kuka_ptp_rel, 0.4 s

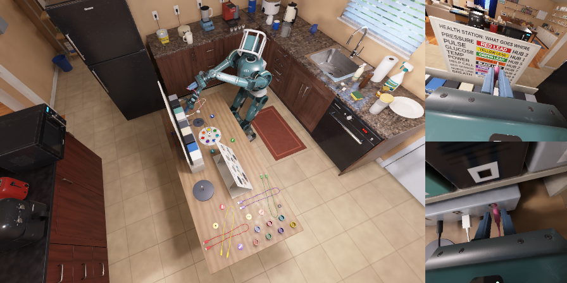R joints 73 8 -79 39 40 -53 53, 747 -137 46, 66 -11 -75, -16 -99 1, 23. L joints 123 21 -102 65 68 -46 52, 716 100 519, 95 -16 -28, -16 -99 1, 11. Torso joints 384. Base. Camera 1083 1210 1508, -22 -49 -84, -85 51 -8

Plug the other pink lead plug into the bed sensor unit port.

R: PTP_REL {A1 0.18, A2 1.22, A3 -0.08, A4 3.00, A5 -0.40, A6 -1.59, A7 1.19}
R: GRIP(20.8)
L: PTP_REL {A1 -0.02, A2 -0.05, A3 0.00, A4 -0.06, A5 0.01, A6 0.01, A7 -0.02}
L: GRIP(0.0)
